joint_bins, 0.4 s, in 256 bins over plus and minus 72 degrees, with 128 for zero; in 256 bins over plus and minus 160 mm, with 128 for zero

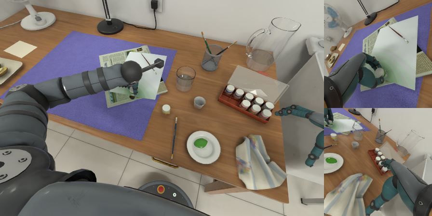R joints 70 91 -80 109 109 -46 -12, 391 -291 864, -11 24 -97, 91 42 0, 96, tips 15 -30 112, 21 123 113, 3 123 114, -13 123 111, -29 119 91. L joints 51 53 -65 110 30 -96 98, 457 269 789, 0 0 -100, -66 -75 0, 24, tips 15 -27 124, 24 -67 125, 6 -66 125, -10 -42 56, -22 -42 51. Torso joints 655. Camera 119 21 1281, 50 17 -85, 32 -95 0

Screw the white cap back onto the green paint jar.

128 128 128 128 128 128 128 255 128 128 128 128 128 128 128 128 128 128 128 128 128 128 128 124 142 127 133 131 162 97 25 128 128 128 128 128 128 128 128 128 128 128 128 128 128 128 128
